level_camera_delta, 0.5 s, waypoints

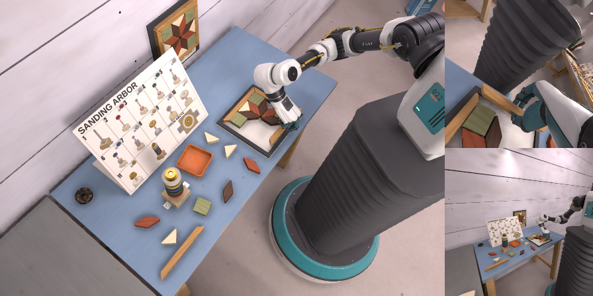R 257 982 641, 0 100 0, 78 0 -62, 16, tips 15 32 124, 24 63 125, 6 62 125, -10 42 57, -22 41 52. Base. Camera 1051, 2 88 48, 100 -3 0

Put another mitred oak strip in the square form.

R492511497500498501485t500506499i499498499m500496498r500500500l500500500 B500500500
